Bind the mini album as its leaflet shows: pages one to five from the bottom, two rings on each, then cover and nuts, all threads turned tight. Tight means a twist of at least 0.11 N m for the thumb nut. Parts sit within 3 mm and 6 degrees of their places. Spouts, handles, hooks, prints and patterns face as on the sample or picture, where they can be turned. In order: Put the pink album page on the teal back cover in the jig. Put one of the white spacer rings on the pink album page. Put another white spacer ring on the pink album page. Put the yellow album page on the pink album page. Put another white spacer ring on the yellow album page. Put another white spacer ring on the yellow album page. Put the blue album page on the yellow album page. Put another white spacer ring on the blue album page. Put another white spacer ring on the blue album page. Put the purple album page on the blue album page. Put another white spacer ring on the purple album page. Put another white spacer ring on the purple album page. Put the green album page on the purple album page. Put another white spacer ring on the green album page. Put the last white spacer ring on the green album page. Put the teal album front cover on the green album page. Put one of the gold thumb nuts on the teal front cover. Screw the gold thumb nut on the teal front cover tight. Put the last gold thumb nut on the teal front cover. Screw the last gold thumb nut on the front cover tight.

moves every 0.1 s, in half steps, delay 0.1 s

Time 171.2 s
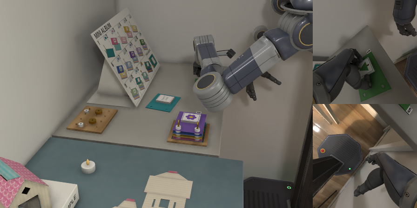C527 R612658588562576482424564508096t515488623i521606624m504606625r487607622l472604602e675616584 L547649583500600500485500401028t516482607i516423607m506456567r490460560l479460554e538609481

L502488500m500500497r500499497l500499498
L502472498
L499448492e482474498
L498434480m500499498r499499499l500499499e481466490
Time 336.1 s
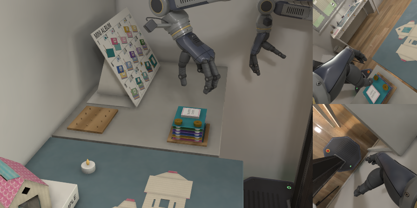C527 R612629588562576482424564509096t515488623i521606624m504606625r487607622l472604602e675586584 L523598470502600499421502561060t515490624i523416625m506416625r490460566l479461560e550522438

done
